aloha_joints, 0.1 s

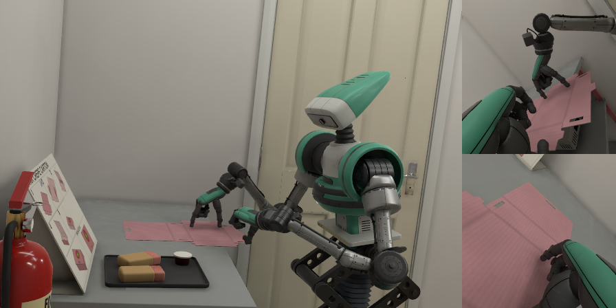R joints 23 16 -16 125 9 -97 19, 491 -153 20, 0 -1 -100, 100 7 0, 61, tips 15 -5 124, 15 98 125, 6 43 74, -10 40 66, -21 39 60. L joints 6 35 -13 130 76 -49 -39, 420 45 46, 26 -52 -81, -36 73 -58, 28, tips 16 -17 107, 16 -77 107, 6 -44 75, -10 -40 66, -21 -39 60. Torso joints 198. Base. Camera 871 1698 498, -23 -97 -11, -97 22 10
[0.100, 0.617, -0.219, 2.263, 1.324, -0.855, -0.686, 0.29, 0.016, -0.017, 0.107, 0.016, -0.077, 0.107, 0.006, -0.044, 0.075, -0.010, -0.040, 0.066, -0.021, -0.039, 0.060, 0.401, 0.281, -0.277, 2.188, 0.165, -1.686, 0.330, 0.63, 0.015, -0.005, 0.124, 0.015, 0.098, 0.125, 0.006, 0.043, 0.074, -0.010, 0.040, 0.066, -0.021, 0.039, 0.060, 0.198, 0.000, 0.000, 0.000]

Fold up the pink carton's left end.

[0.101, 0.617, -0.219, 2.262, 1.324, -0.855, -0.686, 0.29, 0.016, -0.017, 0.107, 0.016, -0.077, 0.107, 0.006, -0.044, 0.075, -0.010, -0.040, 0.066, -0.021, -0.039, 0.060, 0.385, 0.282, -0.280, 2.182, 0.157, -1.666, 0.334, 0.63, 0.015, -0.004, 0.124, 0.015, 0.098, 0.125, 0.006, 0.043, 0.073, -0.010, 0.040, 0.066, -0.021, 0.039, 0.059, 0.198, 0.000, 0.000, 0.000]
